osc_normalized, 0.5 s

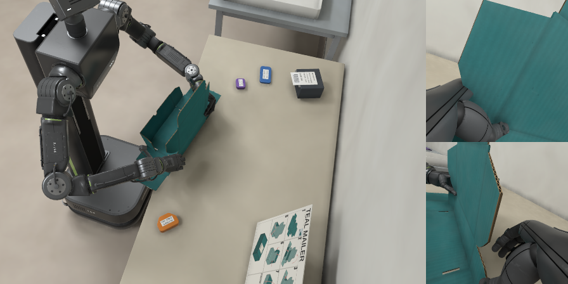R 447 -148 896, -18 41 -89, 82 57 10, 39, tips 13 14 105, 18 65 105, 4 65 105, -10 66 102, -23 68 92. L 490 125 885, 13 -93 -33, -98 -9 -15, 0, tips 13 -31 103, 18 -40 105, 4 -40 104, -10 -40 103, -23 -41 92. Base. Camera 794 -928 2373, -13 52 -84, 95 32 6

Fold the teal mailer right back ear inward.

[0.021, 0.003, -0.132, 0.164, 0.022, -0.466, -0.22, -0.001, -0.015, 0.000, 0.000, 0.019, 0.000, 0.000, 0.021, 0.000, 0.000, 0.019, 0.000, 0.000, 0.017, 0.000, 0.000, 0.000, 0.000, 0.000, 0.000, 0.000, 1.00, 0.000, 0.000, 0.000, 0.000, 0.000, 0.000, 0.000, 0.000, 0.000, 0.000, 0.000, 0.000, 0.000, 0.000, 0.000, 0.000, 0.000, 0.000]
